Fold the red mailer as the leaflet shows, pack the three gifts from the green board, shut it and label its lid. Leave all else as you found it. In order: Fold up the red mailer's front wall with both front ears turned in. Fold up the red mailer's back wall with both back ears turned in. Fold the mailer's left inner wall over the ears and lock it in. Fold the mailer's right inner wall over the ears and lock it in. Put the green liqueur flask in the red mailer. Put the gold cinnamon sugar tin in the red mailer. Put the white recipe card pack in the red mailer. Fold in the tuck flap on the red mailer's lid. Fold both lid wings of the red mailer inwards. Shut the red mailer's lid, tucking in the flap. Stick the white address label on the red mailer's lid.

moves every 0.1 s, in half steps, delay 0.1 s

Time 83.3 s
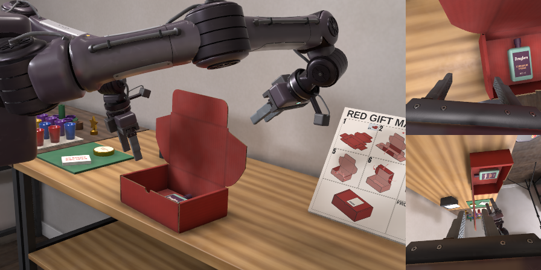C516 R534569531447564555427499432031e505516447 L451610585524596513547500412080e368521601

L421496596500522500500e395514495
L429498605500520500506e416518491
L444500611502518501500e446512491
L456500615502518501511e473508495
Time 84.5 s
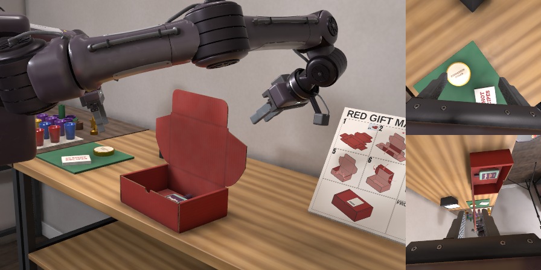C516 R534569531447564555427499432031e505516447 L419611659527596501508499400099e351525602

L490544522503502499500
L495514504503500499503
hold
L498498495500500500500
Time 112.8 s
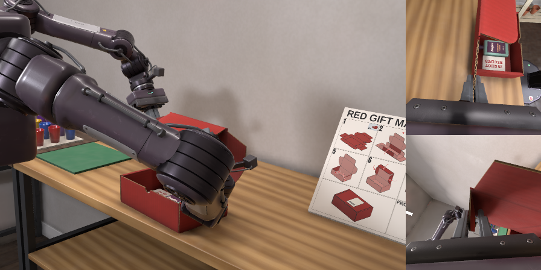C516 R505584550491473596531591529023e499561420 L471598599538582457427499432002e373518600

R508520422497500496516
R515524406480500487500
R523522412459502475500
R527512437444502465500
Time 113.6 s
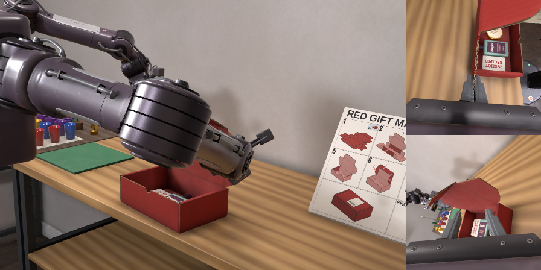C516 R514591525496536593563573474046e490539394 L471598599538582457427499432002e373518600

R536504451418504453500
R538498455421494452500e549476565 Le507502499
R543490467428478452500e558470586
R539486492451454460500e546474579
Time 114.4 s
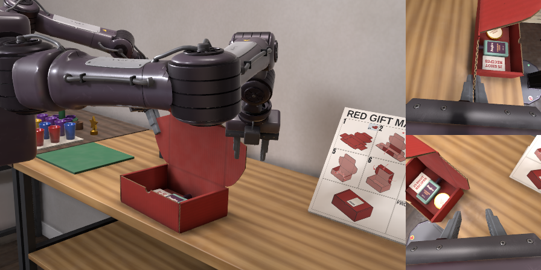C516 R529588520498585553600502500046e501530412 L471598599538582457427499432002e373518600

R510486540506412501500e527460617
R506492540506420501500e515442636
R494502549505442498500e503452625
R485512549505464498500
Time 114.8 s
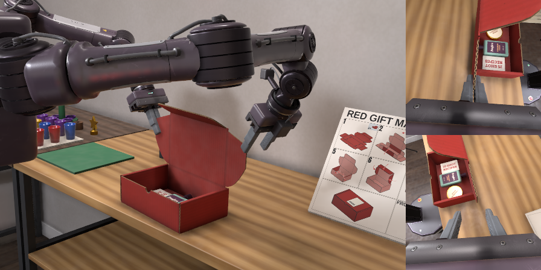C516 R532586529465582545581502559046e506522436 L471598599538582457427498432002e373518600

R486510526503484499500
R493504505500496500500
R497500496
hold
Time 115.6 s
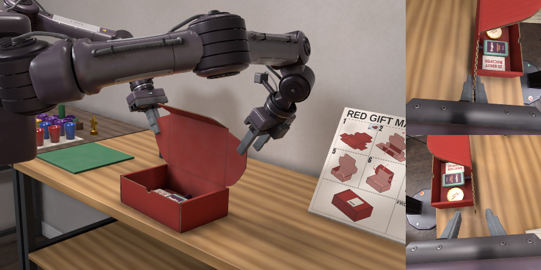C516 R529591537460582541573502568046e506520449 L471598599538582457427499432002e373518600

R480540523
R484524512
R492508502
hold
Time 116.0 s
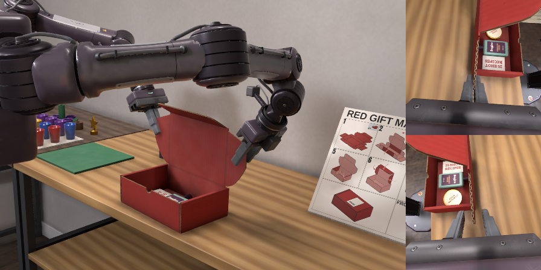C516 R526598541460582541573502569033e506525452 L471598599538582457427498432002e373518600

R497498496500500500467
hold
hold
hold
hold
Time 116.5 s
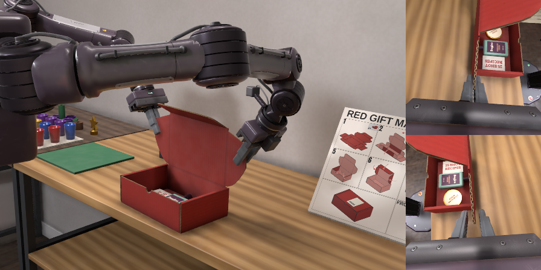C516 R525598541460582541573502569013e506525451 L471598599538582457427499432002e373518600

hold
hold
hold
R486500492500526500509 L492498489500474500509
R477500488500554500500 L486498479500446500500
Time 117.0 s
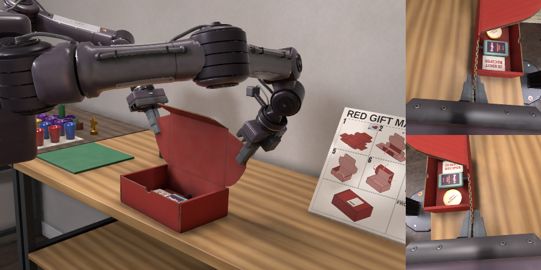C516 R526598541460582541573502569002e506525451 L471598599538582457427498432002e373518600

R469500485501566498500 L485498469501432498500
R467500489501570498500 L488498468500428500500e445514504
R466500495503572499500 L492498468501426498500e468506501
R467500498504574500500 L498500467500428496500
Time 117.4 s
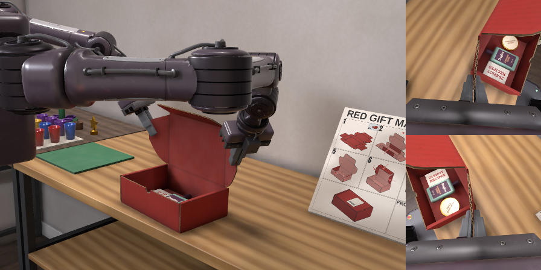C516 R521598538480583553594500535003e506532430 L468598595552582477460500409003e357522602

R465500501505574498500 L499500465500428496500
R466502504505572498500 L500502466500428496500
R468502508508572498500 L505502466501428494500
R468504508508572498500e513500564 L507504467502428492500e610482487
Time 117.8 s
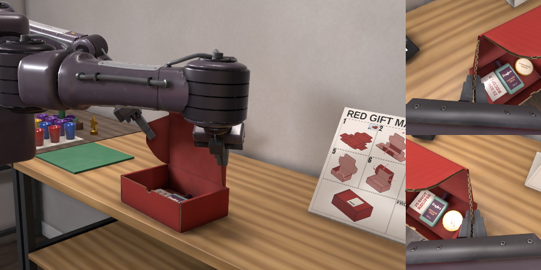C516 R514599538517581556596499473003e505535424 L467598587557581513521501402003e359522602

R468508508511570497500 L507506467503430490500
R469510506513564493500 L504508468505436487500
R469520494519540485509 L492518468513458480500e614492457
R468532483526516478500 L478530470522482473500e588494459
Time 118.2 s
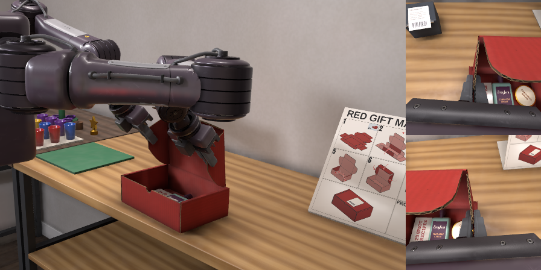C516 R507600539547575546571500429003e507535441 L469599581549576544567500426003e384519597

R474534477522502480500 L475532475521496477509e566508467
R482530483515498485500e500498475 L482530483516500484500e556512472
R483528489514498487500e502464496 L486528488514502487500e556512469
R485526490514498487500e502442522 L487526491513502489500e561514463
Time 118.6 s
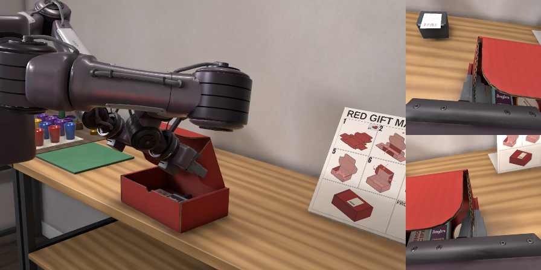C516 R502606536560559554566502425003e507539438 L465605576557559557572498431003e399519590

R491518491507498490500 L490518493508502493500e545512468
R497506494 L496506495504500497500
R497500496500500500500 L496500498
L496500498
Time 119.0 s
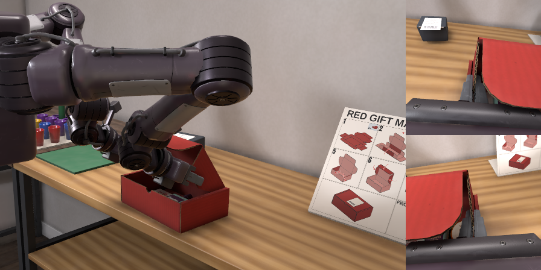C516 R501610534563551558567502426003e507529442 L463609575561551560571498430003e408522584

hold
hold
R496500498500500500515
hold
hold
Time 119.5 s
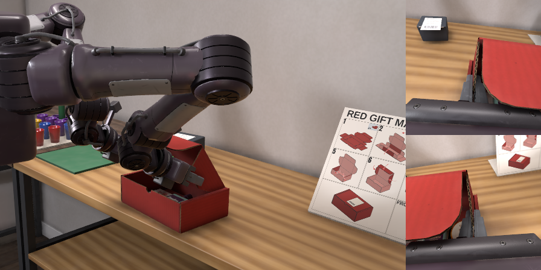C516 R501610534563551558567502426003e507529442 L463609575561551560571498430003e408522584

hold
R498498499
hold
R494500494499496502500
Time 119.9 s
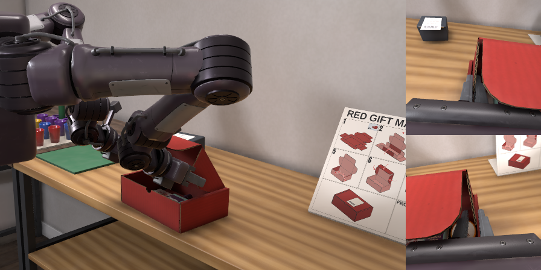C516 R501610534563551558567502426018e507529442 L463609575561551560571498430003e408522584

R479506480492486507500e498482474
R465510465484478512500e496484448
R459512457482474515500e495492434
R472508455483472514503e487500411
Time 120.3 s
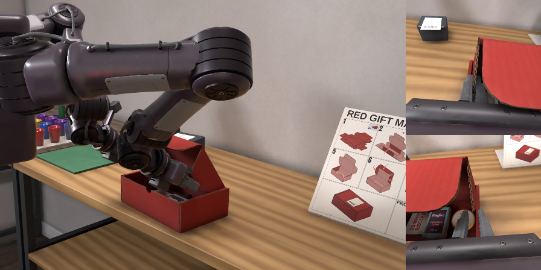C516 R496611529552560561575501434018e507526437 L463609575561552560571498430003e408522584

R510498444482474508500e469518369
R541476442480470503511e454518359
R541448458473458499500e458498402
R530424478464448499508e476476457
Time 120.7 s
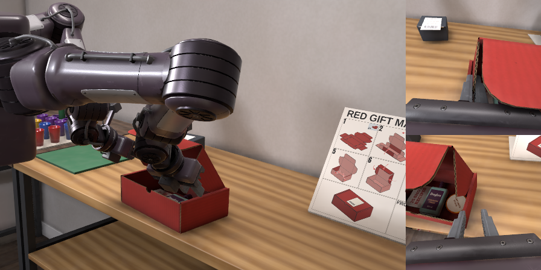C516 R499609517535571561589497454029e500528410 L463609574561551560571498430003e408522584

R520408493457442499500e500452513
R511394504452438501510
R503396515450434500500
R496408528448432499512
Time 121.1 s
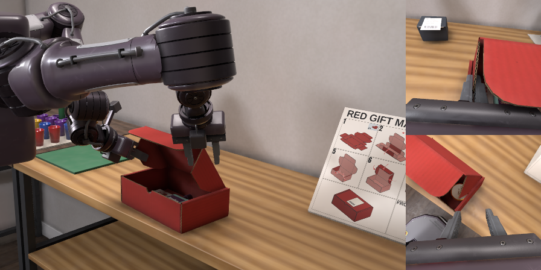C516 R503588516510589545599489500047e498519409 L463609574561551560571498430003e408522584

R487438550450434500500
R476466569454436500508
R466488579459442500500
R456500585463448500500
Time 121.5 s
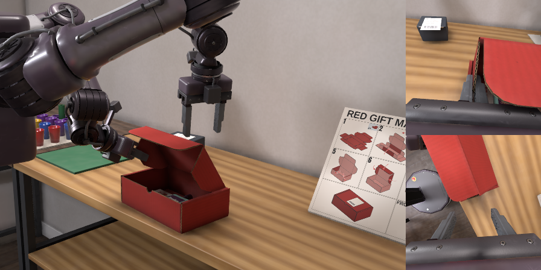C516 R501577527495599512586499550067e499500440 L463609574561551560571498430003e408522584

R446516582475462500497e442482660
R438532571489482499500e445488609
R449542547498494499488e465500565
R472546519e491514534
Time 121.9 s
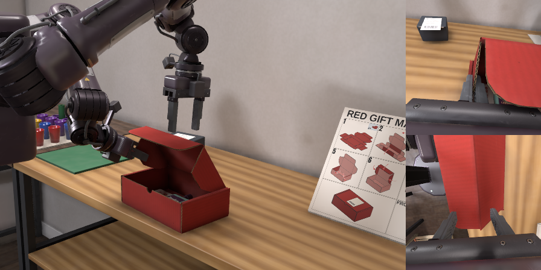C516 R490581543494600494573508568064e488494473 L463609575561551560571498429003e408522584

R490538501
hold
hold
R498500499
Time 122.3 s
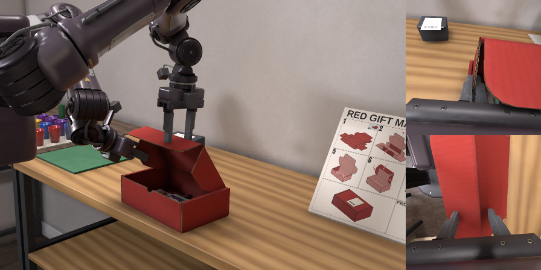C516 R487588546494600495572508568055e487496476 L463609575561551560571498430003e408522584

hold
L496500498500500500515
hold
hold
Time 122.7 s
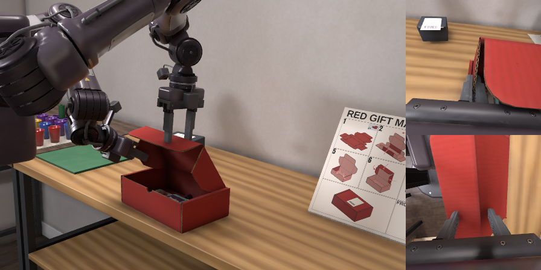C516 R487588546494600495572508568055e487496476 L463609575561551560571498429003e408522584

hold
hold
hold
hold
hold
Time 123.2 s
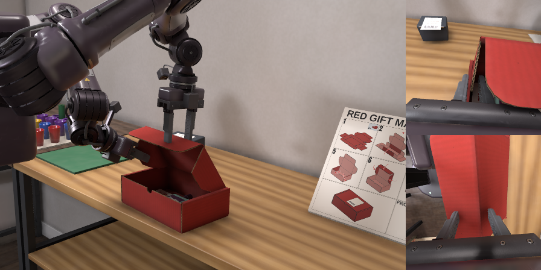C516 R487588546494600495572508568055e487496476 L463609575561551560571498429018e408522584

L488502489498506504500
L471508473492516511500
L458510464487524516500
L454510459486528517500
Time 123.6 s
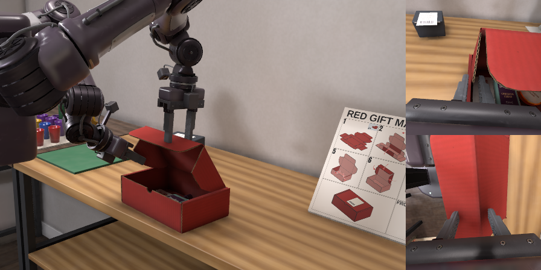C516 R487588546494600495572508568055e487496476 L459611572562557553565499424018e404519586

L448506483487522516504e398450540
L439498528487510511500e347470555
R497502496 L443492562486502508509e310490551
R492508493502500496500 L460492574483500507500e311520534
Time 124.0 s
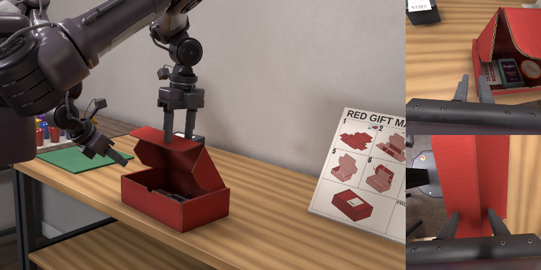C516 R487588546494600495572508568055e487496476 L448612573561568540556497417018e381510596

R490514490503500495497 L476496573479502509510e338542514
R492516486505500496500 L513508573471502516500e417542505
R492520485504498497496 L557516575460500524500e504538509
R494522485504498497500 L580520571455498528500e561536513
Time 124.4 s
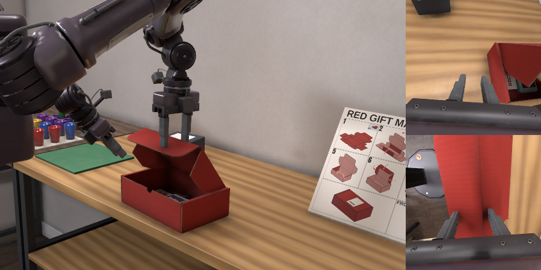C516 R484591544497600497573504569055e489496474 L447612590555580525556487419029e349516600

R494522485505500496500 L583520566453496527500e594522508
R493518487505500496500 L578516554458496523500
R492518489504500497500 L573510542462498520500
R495518493502500496504 L569510528467498519500
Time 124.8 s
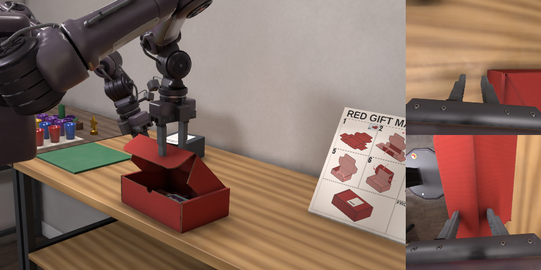C516 R483595542500600500572500569051e491497472 L465617604538593496562472427029e366521602

R497522496502500496500 L579510488477498513500
R499524497504500497500 L589512446487500507500
R500516496 L588512418495500502500
L581510405
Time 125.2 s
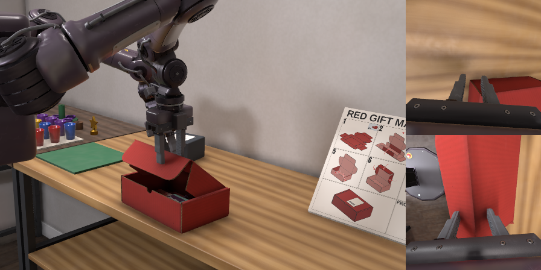C516 R483600542502600502572497569054e492499471 L483620599529594481565466432029e390526596

L578510403
L573510408
L557510424
L539506441
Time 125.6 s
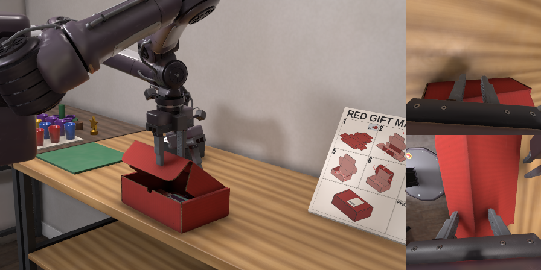C516 R483600541502600503572497569056e493500471 L500622579530594481565466432029e406530587

L515506456e527504476
Re499502506 L503506465e514500487
L497504480
L495502493
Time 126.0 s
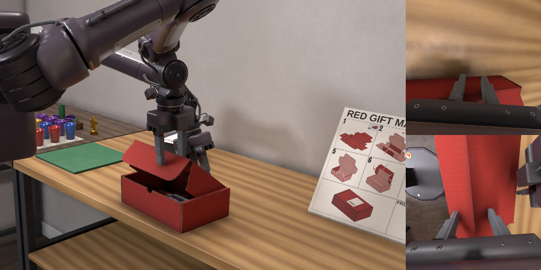C516 R483600541502600502572497569056e493499472 L504625570530594481565466432029e412531582

R499498502
hold
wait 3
R498500499501500498500 L497500501
hold
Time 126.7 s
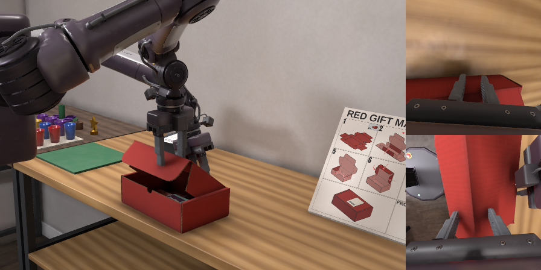C516 R483600541502600502572497569055e493500472 L504624570530594481565466432029e411531582

hold
L498498499
hold
R498508499507500492497
R498522499518500480500
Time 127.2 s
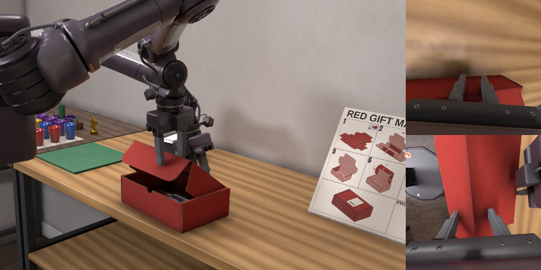C516 R483600541503600503572496569055e492499472 L504624570530594481565466432029e411531582

R498528499526500473500
R500522500530500471500
R500520500527500471490
R499524497525500475500
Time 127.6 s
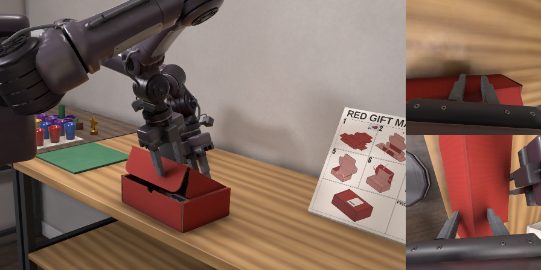C516 R483605541523595522568468566047e494500469 L504624570530594481565466432029e411531582

R492530493519500481505
R490530490
R488528489501500498518
R486522488
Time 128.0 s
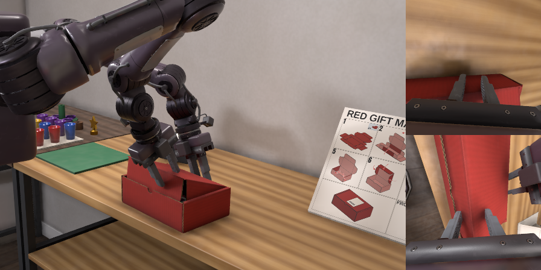C516 R482611540533589532564454561043e494503471 L504624570530594481565466432029e412531582

R484520484497500501532
R485518485497500501500
R486524488
R488536489498500504500
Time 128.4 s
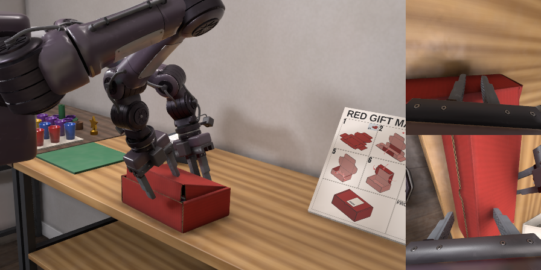C516 R479615537533589532564454562075e494505473 L504624570530594481565466432029e411531582

R492540493
R496538495
R497526496
hold
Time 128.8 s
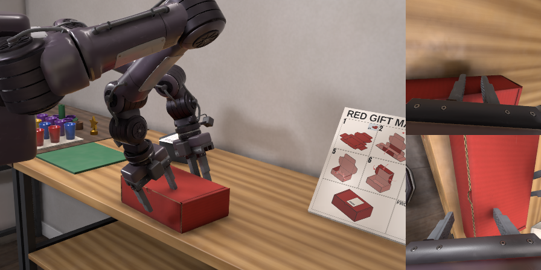C516 R478623536532589531565455562075e495510476 L504624570530594481565466432029e411531582

hold
hold
R496474498 L488462514
R499444497499504502492 L477426530499496497500
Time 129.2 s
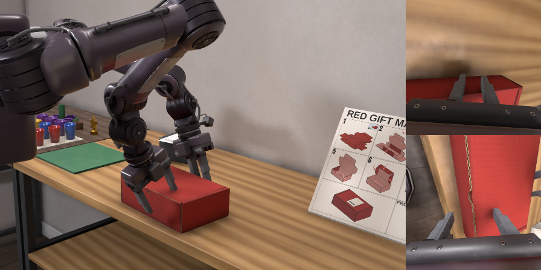C516 R478623536532589531564455562075e495511476 L503624570530594481565466432029e411531582

R502428501502514505500e494456474 L460416531493482483500
R503430499502524508484 L447426519489470469500
R505438503503532511500 L440436513486462458500
R508452502505538512500 L442448507484454450500
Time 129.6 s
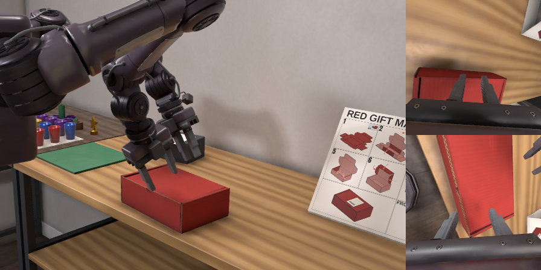C516 R479609536532590529574457552059e494503471 L495606576548586483568452445029e393525595

R512460502504540514491 L444458511481448444500
R514462503506542515500 L450460530479446438500e350552516
R516464504506544515494 L466466559480446441500e386546500
R514472508506544515500 L488480594483452447500
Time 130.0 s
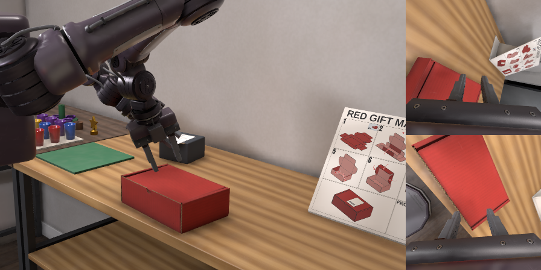C516 R482600537530593522590465524044e495500467 L483597582583556499555419480029e359534603

R516482516506544515496 L509496617487460457500
R519494524506544515500 L525508625490466465500
R519500528506544515500 L532508620491472470500
R518504530506544515500 L529508618493474471500e544530499
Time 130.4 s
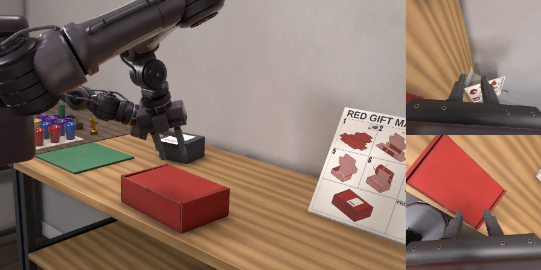C516 R485597542526595517596475491040e495501468 L486596608593529521530405502029e350543602

R518504530506544515495 L512508616494476474500e540534497
R515506531508544515500 L485512610494480478500e519532494
R514506533508544515497 L450516596495486484496e491522495
R516506534506544515500 L419516574499492490500e462506495
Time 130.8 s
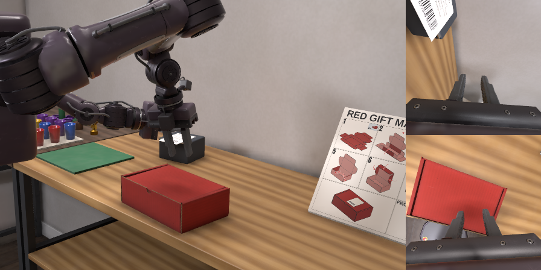C516 R489598550519597513590488457032e495506473 L485598633592514536511401511029e356550601

R515506531507542513500 L402516554500496496493e448498495
R515504531507542513500 L405512541
R513504523505532512500 L427512526
R509502509502516505500 L465504510
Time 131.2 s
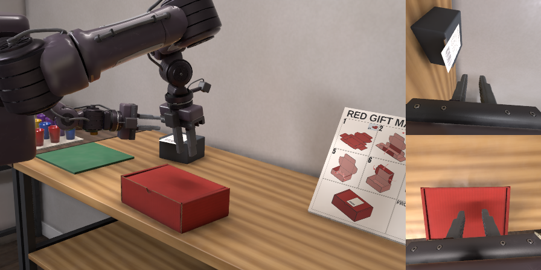C516 R493600557513598512572499431032e494511478 L465602646592511538507401512022e344549600

R503500499502504501497
hold
R500498496
hold
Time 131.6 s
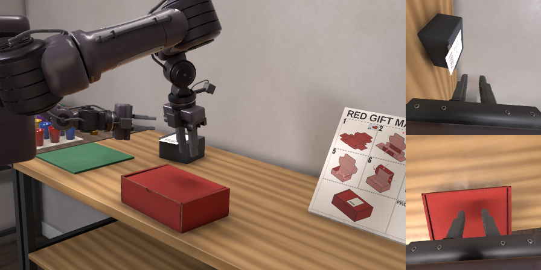C516 R493600558512599512569500428032e494512478 L463602646592511538507401512022e341549599

hold
hold
hold
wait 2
R500498496 L500498496
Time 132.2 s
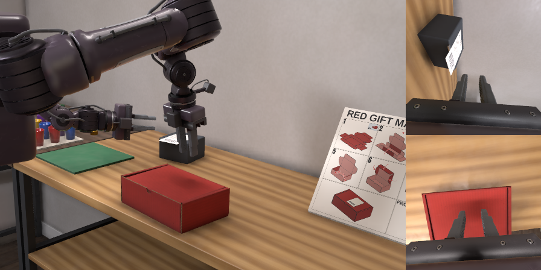C516 R493600558512599512569500428029e494512478 L463602646592511538507401512022e341549599

R502498496 L503496495
hold
hold
hold
L504540500
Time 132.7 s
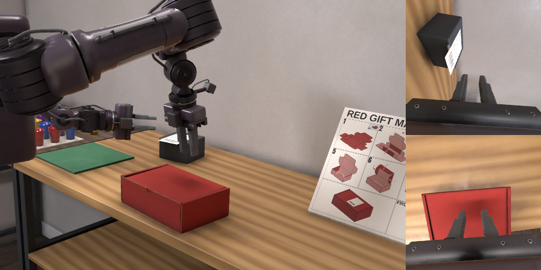C516 R494600558512599512569500428029e494512478 L463602646592511538507401512022e342549599

L513580505
L527576510
L539548517
L543524517
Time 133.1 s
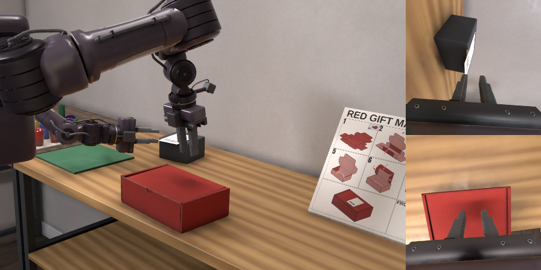C516 R494600558512599512569500428029e494512478 L467615648592511538507401512022e350557599

R498498495 L539508512e555516496
L522500505e533506498
hold
hold
